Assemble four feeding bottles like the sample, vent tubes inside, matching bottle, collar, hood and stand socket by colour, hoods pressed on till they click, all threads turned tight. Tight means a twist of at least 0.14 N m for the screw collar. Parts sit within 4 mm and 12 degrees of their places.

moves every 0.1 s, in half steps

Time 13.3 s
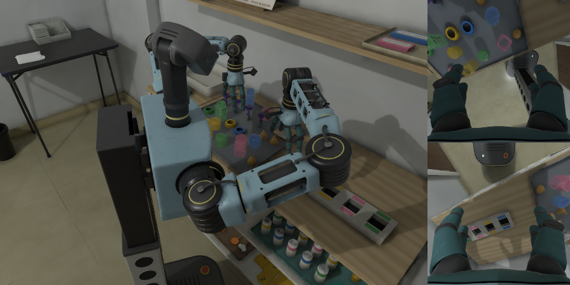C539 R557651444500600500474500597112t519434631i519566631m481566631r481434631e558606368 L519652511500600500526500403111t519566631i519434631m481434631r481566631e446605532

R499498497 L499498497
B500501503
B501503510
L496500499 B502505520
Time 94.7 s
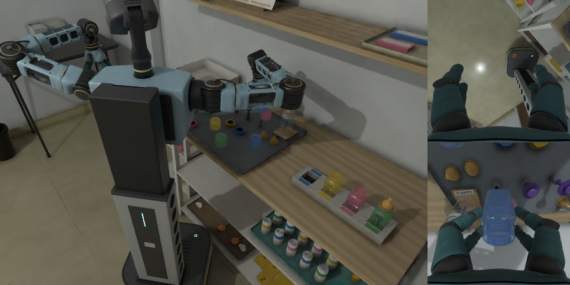C539 R560680561524596516446499584046t519470630i519532631m481530631r481470631e567628478 L368652566500600500598500482111t519566631i519434631m481434631r481566631e318606509

R531508373497546501500
R533508374497548501500
R534508375497548501500
R536508377497548501500
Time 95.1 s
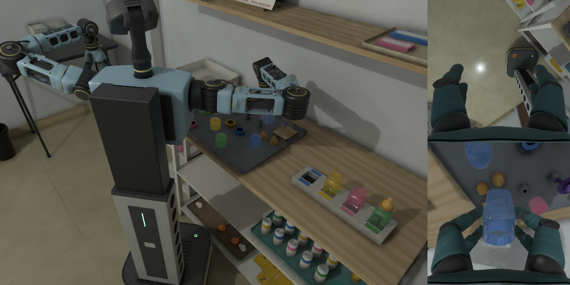C539 R565681540527596509472499596046t519470630i519532631m481530631r481470631e565626460 L368651566500600500598500482111t519566631i519434631m481434631r481566631e318606509

R538508378497546501500
R540508378498546499500e460494403
R544506378498546499500
R545506380500548500500
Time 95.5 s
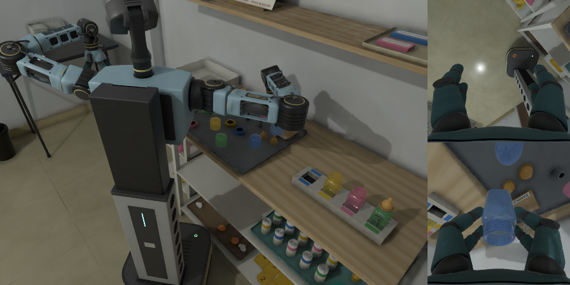C539 R572682519528596501499500600046t519470630i519532631m481530631r481470631e558624442 L368651566500600500598500482111t519566631i519434631m481434631r481566631e318605509

R547508381499548502500
R547508381497548501500e444494427
R551506382498546499500e441496430
R552506384498546499500e444500440
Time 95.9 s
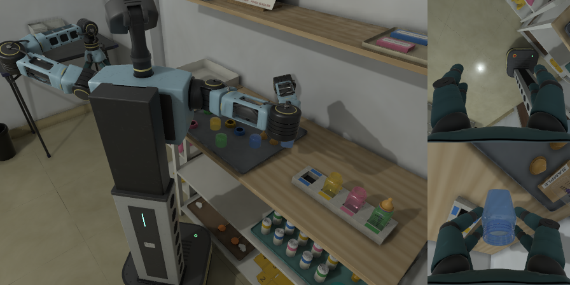C539 R580684498526596493527500596046t519470630i519532631m481530631r481470631e548623428 L368651565500600500598500482111t519566631i519434631m481434631r481566631e318605509

R554508385498546499500
R554508385498546499500
R556510386498546499500
R554516391500548500500e466502474
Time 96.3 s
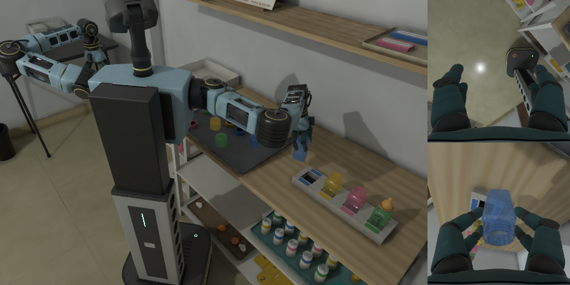C539 R590685478523596486552500586046t519470630i519532631m481530631r481470631e539622421 L368652565500600500598500482111t519566631i519434631m481434631r481566631e317605509

R549524402500548500500e476506482
R537532426498546499500e492510493
R526534454499544497500
R514526477499530497500
